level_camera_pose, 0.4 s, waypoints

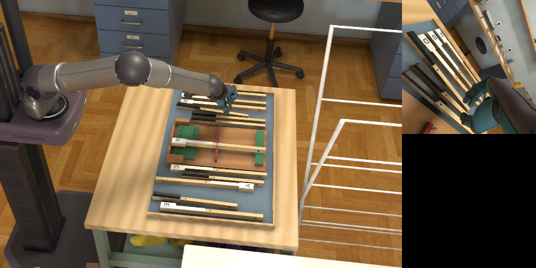R 127 1361 1454, 34 94 -3, 10 0 99, 18, tips 15 30 124, 24 63 125, 6 63 125, -10 40 66, -21 38 59. Base. Camera 1456, 1 72 70, 100 -2 0
R532840614534594497510500599018t500500500i500500500m500500500r500500500l500500500 B500500500

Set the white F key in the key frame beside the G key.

R535845653532595496510500599018l501500500
